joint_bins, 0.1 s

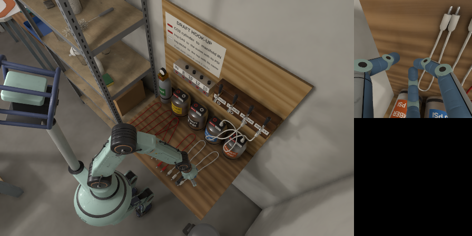R joints 42 17 119 -2 21 -97, 319 -346 123, 12 -28 -95, 53 83 -17, 20, tips 0 -34 146, 8 5 147, -9 5 147. Torso joints 227. Base. Camera 4 -505 1444, 36 33 -87, 68 -74 0

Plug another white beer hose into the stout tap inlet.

122 134 121 123 150 121 36 128 128 128 128 128 128 128 128 128 128 128 128 128
